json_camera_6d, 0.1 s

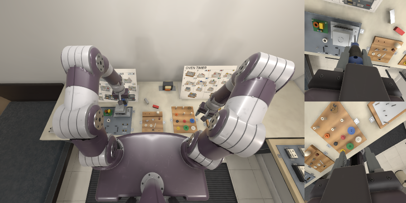R 327 95 747, 0 48 88, 89 40 -22, 52. L -197 -4 794, 0 49 87, 100 -1 0, 32. Base. Camera 907, 0 -48 -87
{"right": {"position": [0.327, 0.095, 0.747], "rotation": [0.460, -0.779, 0.426, 0.888, 0.402, -0.223], "gripper": 0.052}, "left": {"position": [-0.197, -0.004, 0.794], "rotation": [-0.014, -0.873, 0.488, 1.000, -0.013, 0.005], "gripper": 0.032}, "base": [0.000, 0.000, 0.000]}

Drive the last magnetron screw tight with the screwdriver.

{"right": {"position": [0.327, 0.095, 0.747], "rotation": [0.460, -0.779, 0.426, 0.888, 0.402, -0.224], "gripper": 0.052}, "left": {"position": [-0.199, -0.004, 0.793], "rotation": [-0.490, -0.760, 0.427, 0.871, -0.429, 0.237], "gripper": 0.000}, "base": [0.000, 0.000, 0.000]}
